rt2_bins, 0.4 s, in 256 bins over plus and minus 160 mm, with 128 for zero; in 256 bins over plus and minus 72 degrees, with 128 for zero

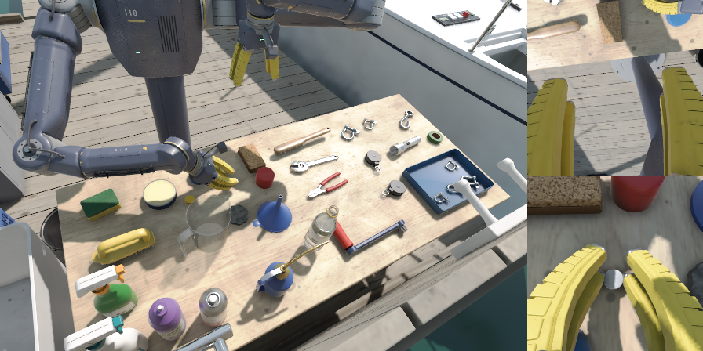R 489 175 926, -4 71 -71, 100 6 0, 20. L 375 254 1241, 2 0 -100, 18 -98 0, 90. Camera 1052 39 1748, -54 24 -80, 25 96 12

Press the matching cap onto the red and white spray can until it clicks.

0 128 129 137 128 128 128 255 128 128 128 128 128 128 47
